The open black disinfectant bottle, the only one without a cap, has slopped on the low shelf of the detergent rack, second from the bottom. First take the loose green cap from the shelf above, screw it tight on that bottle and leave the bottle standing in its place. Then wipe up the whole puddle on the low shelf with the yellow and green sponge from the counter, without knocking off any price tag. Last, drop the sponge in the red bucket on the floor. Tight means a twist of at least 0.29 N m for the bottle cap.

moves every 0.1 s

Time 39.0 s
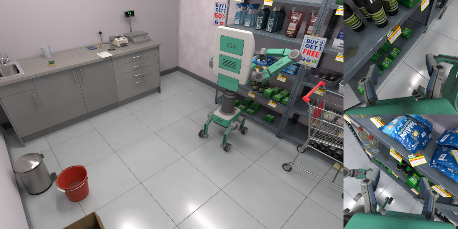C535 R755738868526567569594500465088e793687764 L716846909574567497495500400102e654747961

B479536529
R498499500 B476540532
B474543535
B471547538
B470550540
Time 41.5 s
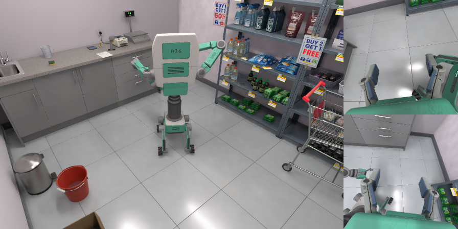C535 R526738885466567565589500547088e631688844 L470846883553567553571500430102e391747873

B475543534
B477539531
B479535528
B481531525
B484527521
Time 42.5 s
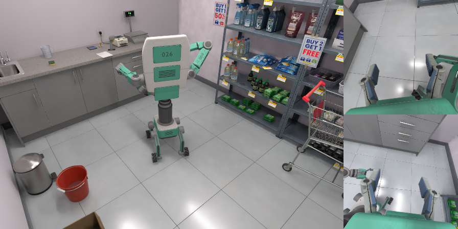C535 R488738868456567560581500559088e596688842 L433846858544567560581500441102e354747833

B501503502
B504506504
B507511508
B509516512
B512521515
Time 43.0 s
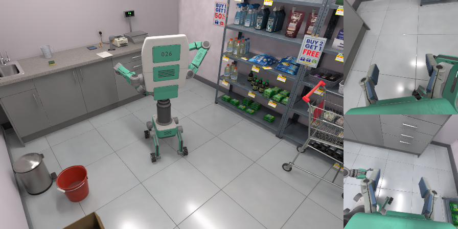C535 R481738870454567558579500562088e589688847 L426846859542567561583500444102e348747831

B515526519
B517530522
B519533526
B521537529
B524541532
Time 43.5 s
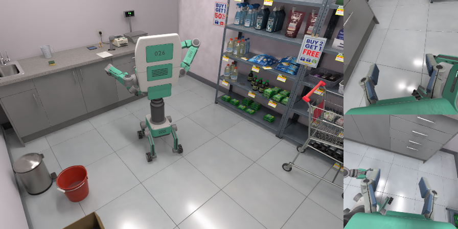C535 R451738875449567554573500569088e563687860 L398846858536567565587500452102e324747824

B526545534
B528549537
B529553539
B530555541
B532558543
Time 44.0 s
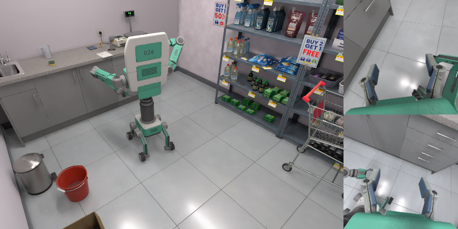C535 R406738877442567546562500578088e520687878 L356846852526567569594500465102e289747808

B533561546
B534562547
B535564548
B536565549
B536566550
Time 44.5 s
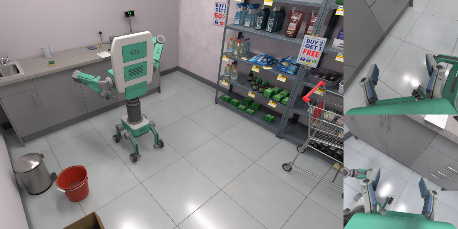C535 R350738870435567535547500588088e463687891 L305846837514567573598500482102e248747782

B536566550
B536567550
B536567550
B536566549
B535565549
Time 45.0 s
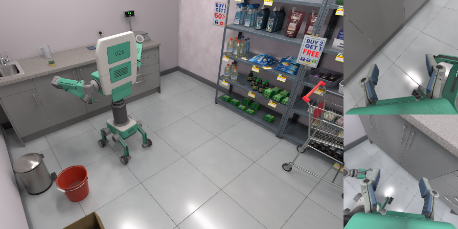C535 R295738852430567522530500595088e402687894 L256846812500567574600500500102e210747748

B535563548
B534561546
B533560545
B531558544
R501498498 B530555542
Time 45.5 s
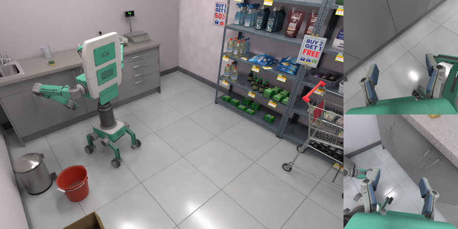C535 R248738828427567510514500599088e346688887 L217846781487567573599500517102e182747710

B529552539
B528549537
B526545534
B523541531
B521537528
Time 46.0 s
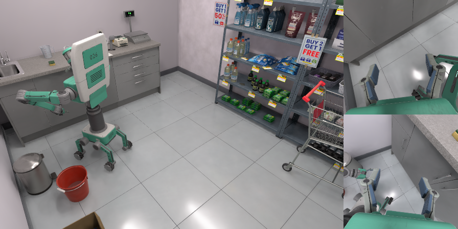C535 R215738803426567501501500600088e303688875 L190846754478567571596499530102e164747677

B519534526
B517530523
B514525519
B512520515
B509515512
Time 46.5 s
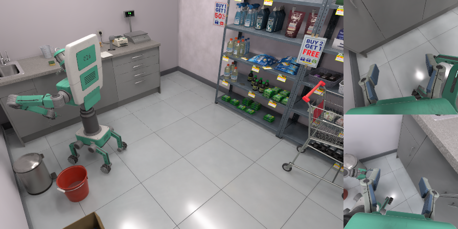C535 R198738788426567495493500600088e279688865 L177846736473567569593499537102e156747657

B506510508
B503506505
hold
hold
hold
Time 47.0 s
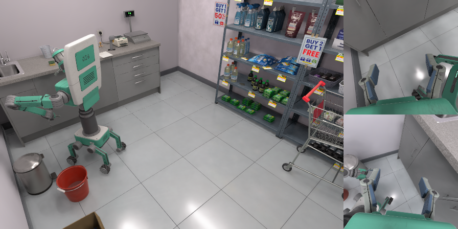C535 R196738786426567494492500600088e274688863 L175846734472567569593500538102e155747653

R496499508500502500500
R490499516500505500500
R484499527500508500500
R479498535500510500500
R475498542500511500500
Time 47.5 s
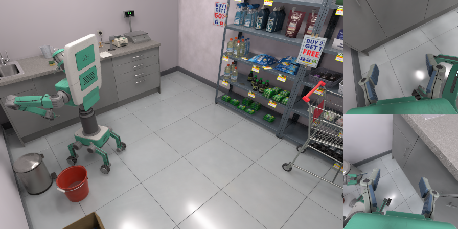C535 R187738799426568503505500600088e274691866 L175846734472567569593500538102e155747653

R473498544500512499500
R473498544500513499500
R473498543500513500500
R473498544500513500500
R473498544500513500500
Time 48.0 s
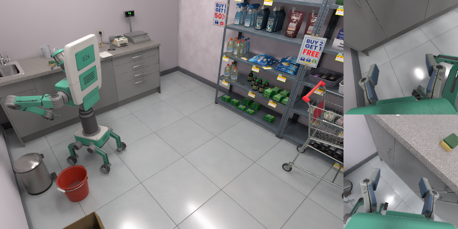C535 R172738823430569519527501596088e273696869 L175846734472567569593500538102e155747653

R473497544500513500500
R473498543500513500500
R473498543501512500500
R473497543501512500500e483505498
R472497543500513500500
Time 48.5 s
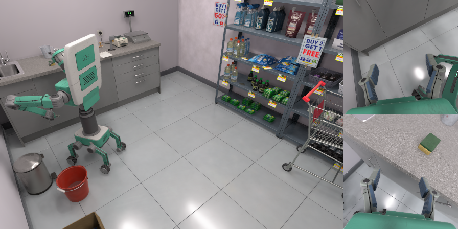C535 R158738847437570534548501587088e267698869 L175846734472567569593500538102e155747653

R472497543500513500500
R473497543501512500500
R473497543501512501500
R473497542500513501500
R473497542500513500500
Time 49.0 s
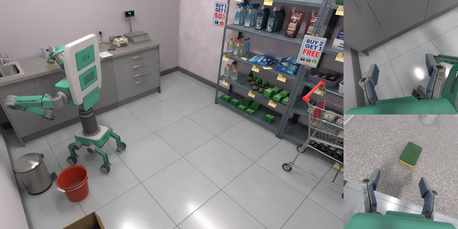C535 R143738871447571547567501574088e255699866 L175846734472567569593500538102e155747653

R473497540500512500500
R475497537501511500500
R481497528501508501500
R488497519500506501500
R494496509
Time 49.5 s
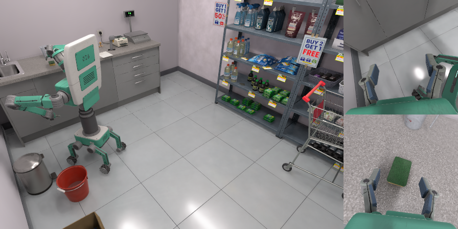C535 R132738887456571555578500562088e242703860 L175846734472567569593500538102e155747653

R498497501
hold
R501498498501500500500
hold
R499502500501503500500
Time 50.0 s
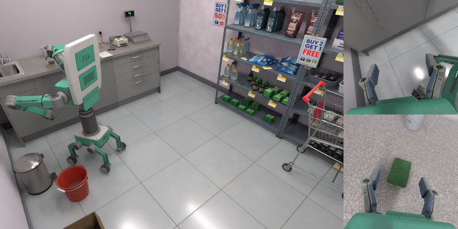C535 R132738888456571556579500562088e241703859 L175846734472567569593500538102e155747653

R496507503500505500500
R493515506500507500500
R492521509501508500500
R493522509501506500500
R495521507
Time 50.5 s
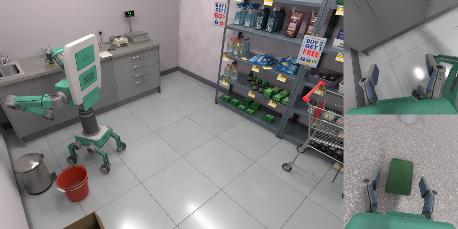C535 R128748892463571560585499552088e234707856 L175846734472567569593500538102e155747653

R497518505500501501500
R498514504
R499508502
hold
hold
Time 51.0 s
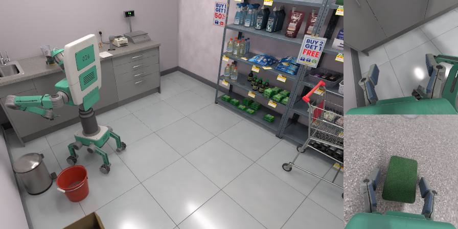C535 R127754894463570561585500552088e232711857 L175846734472567569593500538102e155747653

R501497498500500500460
R501498499500500500460
R501498499500500500460
hold
hold
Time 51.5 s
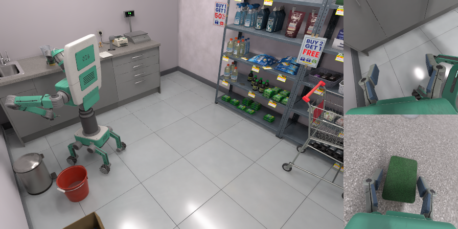C535 R127754894463571561585500552068e232711857 L175846734472567569593500538102e155747653

R501498498501500500460
hold
R501499499500500500500
hold
R501498499
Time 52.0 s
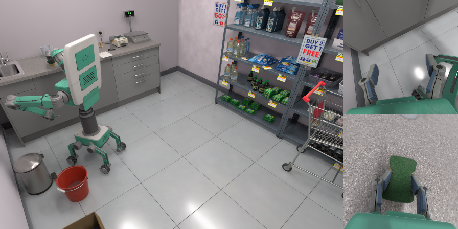C535 R127754894463570561585500552042e232711857 L175846734472567569593500538102e155747653

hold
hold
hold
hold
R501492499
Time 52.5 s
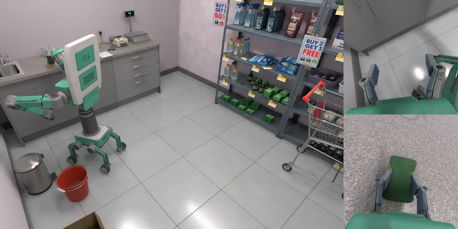C535 R127754894463570561585500552041e232711857 L175846734472567569593500538102e155747653

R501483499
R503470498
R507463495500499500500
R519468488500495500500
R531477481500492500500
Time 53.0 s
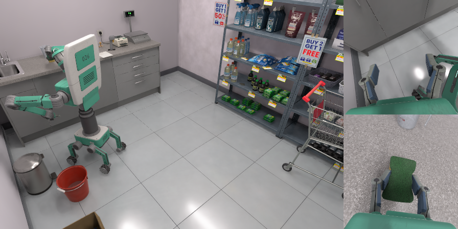C535 R132740890460570559583500556047e237705857 L175846734472567569593500538102e155747653

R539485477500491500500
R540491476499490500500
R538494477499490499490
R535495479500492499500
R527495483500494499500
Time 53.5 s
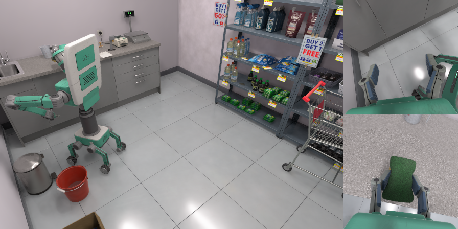C535 R151736879451570552573500569047e260700868 L175846734472567569593500538102e155747652

R519497488500496500500
R510498493499497500500
hold
R500498498
hold
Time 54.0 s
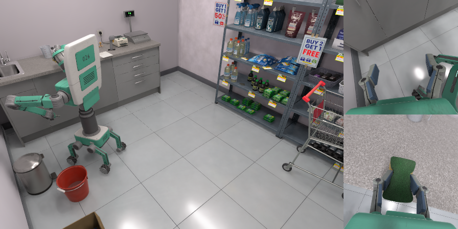C535 R155736877449571549570500571039e265700870 L175846734472567569593500538102e155747652

hold
hold
hold
hold
R500497498
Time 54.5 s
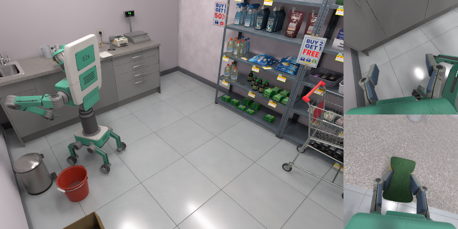C535 R155736877449571549570500571039e265700870 L175846734472567569593500538102e155747652

hold
hold
hold
hold
B498497498
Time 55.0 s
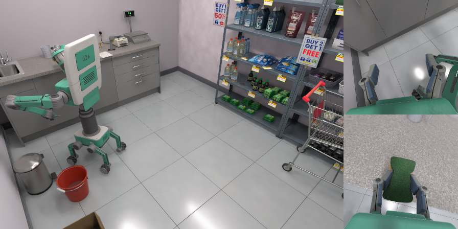C535 R154735877450571549570500571039e265700870 L175846734472567569593500538102e155747652

B495492494
B491485490
B488479486
R503500503500500500500 B484473482
B480468478
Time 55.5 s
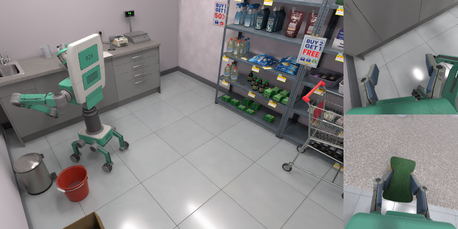C535 R171735890452571552574500568039e278700876 L185846746476567570594499533102e159747664

B477463475
B474458471
B471454468
B469450465
B467447463
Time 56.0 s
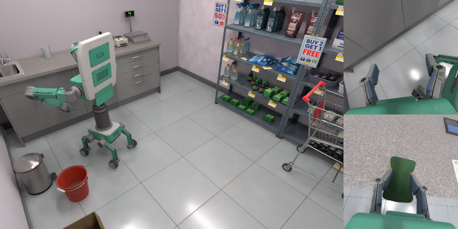C535 R213735918459571557581500559039e316700892 L210846774484567573598500522102e174747694

B464444460
B462442459
B461440458
B461439457
B460438456
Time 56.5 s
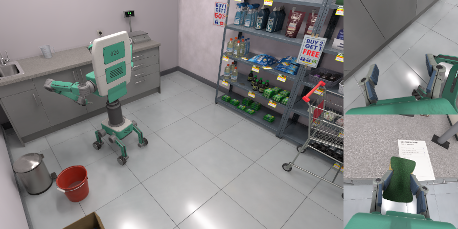C535 R273735949468571563589500545039e370700906 L248846807495567574600500506102e200747732

B460438456
B461438457
B461439457
B462441459
B464444460
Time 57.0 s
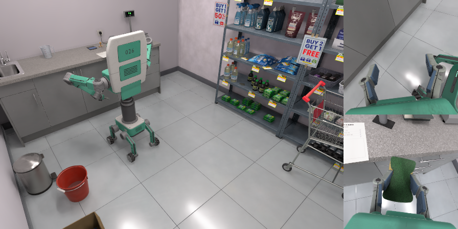C535 R340736970478571567595500531039e428700912 L292846833507567574600500491102e233747768

B466447462
B468450464
B471453468
B474458471
B477462474
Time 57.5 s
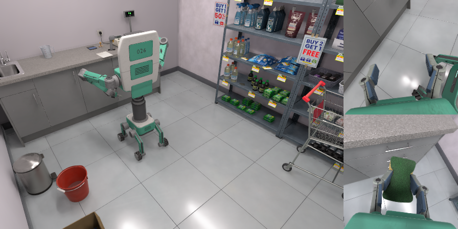C535 R392736978487571569598500519039e474699910 L328846849516567572598500478102e262747791

B480467477
B483473481
B487479485
B490485489
B494491493
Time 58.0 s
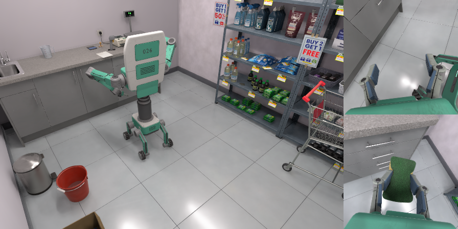C535 R417736980491571570599500513039e498699906 L346846854520567571596500473102e278747802

B498496497
B501495497
B502490493
B503482488
B504474484
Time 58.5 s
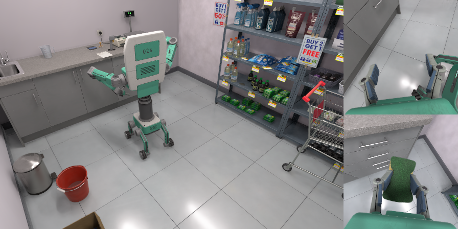C535 R425735982493571571600499510039e505700907 L351846859523566571595499470102e283747808

B505466480
B506460475
B506455470
B507450467
B508445464
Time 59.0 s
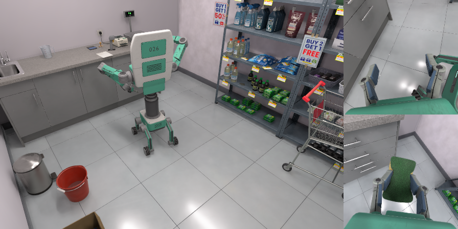C535 R465735996500571571600500500039e533700912 L377846882530567568592500460102e303747836

B508440460
B508436458
B508433456
B509430454
B509428452
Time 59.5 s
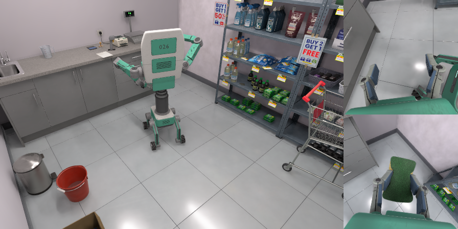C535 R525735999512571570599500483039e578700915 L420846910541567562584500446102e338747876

B509427452
B509427452
B509428453
B509429453
B508431454
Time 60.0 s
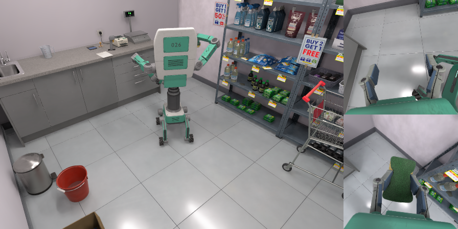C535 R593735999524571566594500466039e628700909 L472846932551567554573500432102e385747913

B508433456
B508437458
B508441461
B507446465
B507451468
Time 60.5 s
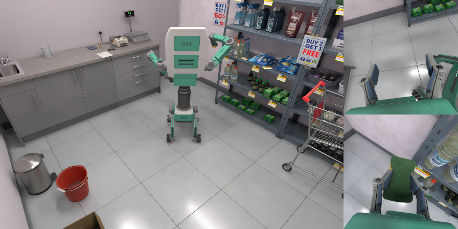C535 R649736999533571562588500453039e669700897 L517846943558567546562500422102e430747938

B506457471
B505463475
B504470480
B504476485
B503483489
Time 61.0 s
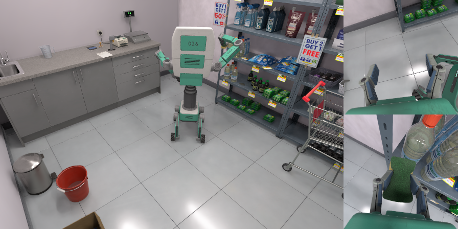C535 R677735996538571560584500446039e691699888 L542846946561567542556500417102e456747949

B502491494
hold
hold
hold
hold
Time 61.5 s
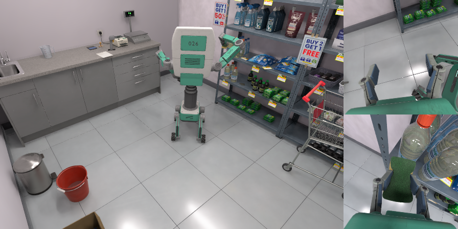C535 R678735996539571559584500446039e694699887 L543846946562567541556500417102e459747950

hold
R503507495500501500500
R503515490500502500500
R505526484500503500500
R507534479500503500500 L499499499
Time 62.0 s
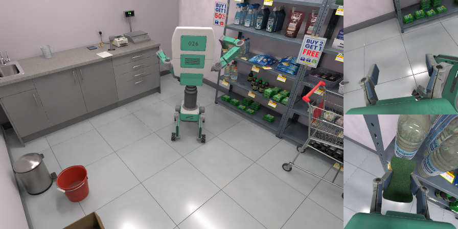C535 R681744991540571558582500443039e697702885 L544846946562567541556500417102e460747950

R508541475500504500500
R509543475500505500500
R509544475500505500500
R509544474500504500500
R509543474500504500500
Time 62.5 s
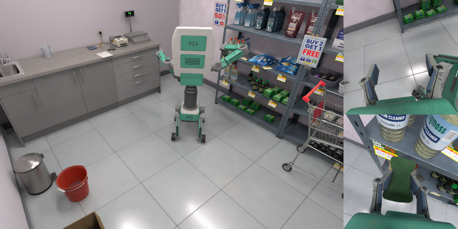C535 R686768978545570555577500437039e706711878 L544846946562567541556500417102e460747950

R509544474500505500500
R509544475500505500500
R511543475500505500500
R513543475499504500500
R515543476499504500500
